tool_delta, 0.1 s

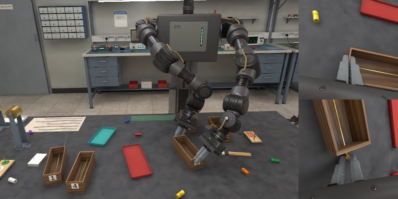R 131 612 987, -45 84 -31, -81 -53 -24, 11. L 188 588 778, -64 74 -19, -29 0 96, 3. Base. Camera 635, -1 37 93, 100 2 0

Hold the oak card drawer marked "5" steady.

R503500501500501500489 L500500500500500500498 B500500500
